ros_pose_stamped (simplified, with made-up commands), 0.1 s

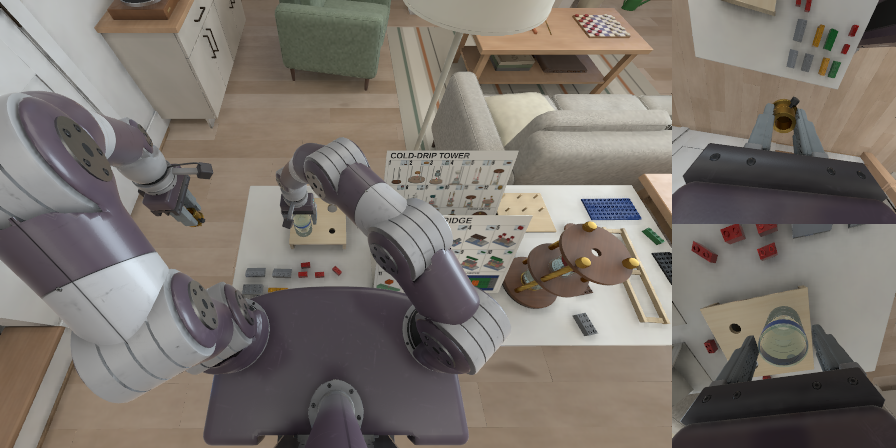R 436 115 843, 0 -1 -100, 0 100 -1, 76. L 319 337 1083, -1 -1 -100, -100 -4 1, 29. Base. Head 0 62. Camera 6 2 1625, 47 0 -88, 0 -100 0
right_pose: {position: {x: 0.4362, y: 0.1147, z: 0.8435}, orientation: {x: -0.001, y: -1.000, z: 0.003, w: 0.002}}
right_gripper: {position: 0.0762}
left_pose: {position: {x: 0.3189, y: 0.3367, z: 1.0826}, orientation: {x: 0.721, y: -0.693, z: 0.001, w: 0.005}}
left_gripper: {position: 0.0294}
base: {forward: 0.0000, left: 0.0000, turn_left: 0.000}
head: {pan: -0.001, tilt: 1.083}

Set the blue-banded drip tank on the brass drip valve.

right_pose: {position: {x: 0.4364, y: 0.1147, z: 0.8434}, orientation: {x: -0.001, y: -1.000, z: 0.003, w: 0.003}}
right_gripper: {position: 0.0522}
left_pose: {position: {x: 0.3192, y: 0.3367, z: 1.0829}, orientation: {x: 0.721, y: -0.693, z: 0.001, w: 0.005}}
left_gripper: {position: 0.0233}
base: {forward: 0.0000, left: -0.0002, turn_left: 0.000}
